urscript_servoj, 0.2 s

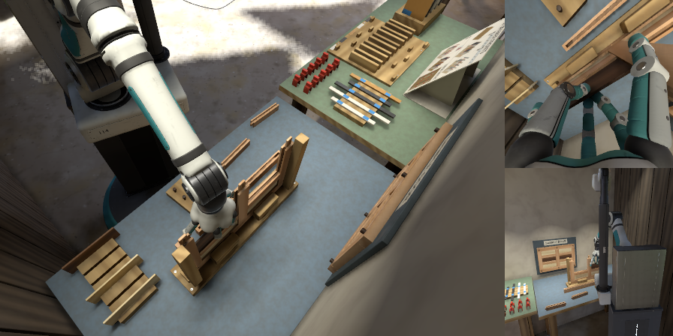R joints -14 26 103 4 51 -10, 565 144 196, -3 5 -100, 93 37 -1, 3, tips 0 -10 147, 89 -29 145, 5 7 147, -7 7 147, -89 -29 145. Torso joints 649. Base. Camera 845 70 934, -46 27 -85, 44 89 5
servoj([-0.2495, 0.4563, 1.8055, 0.0690, 0.8944, -0.1698])
rq_move(250)
set_thumb([0.000, -0.010, 0.147])
set_index([0.089, -0.029, 0.145])
set_middle([0.005, 0.007, 0.147])
set_ring([-0.007, 0.007, 0.147])
set_little([-0.089, -0.029, 0.145])
set_torso([0.649])
set_base([0.000, 0.000, 0.0000])

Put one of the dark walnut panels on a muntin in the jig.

rq_move(255)
set_thumb([-0.001, -0.009, 0.146])
set_index([0.090, -0.029, 0.145])
set_middle([0.004, 0.005, 0.146])
set_ring([-0.006, 0.007, 0.147])
set_little([-0.090, -0.029, 0.145])
set_base([0.000, 0.000, -0.0001])
